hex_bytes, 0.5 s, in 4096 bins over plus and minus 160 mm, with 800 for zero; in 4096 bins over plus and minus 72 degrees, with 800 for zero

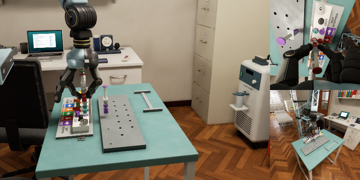R -197 360 966, -4 100 -1, -96 -4 -27, 11, tips 0 -19 175, 30 95 176, 0 16 178, -30 96 176. Camera 466, 0 34 94, 100 1 0

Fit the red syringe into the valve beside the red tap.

80580380B800800800FFF800800800800800800800800800800800800
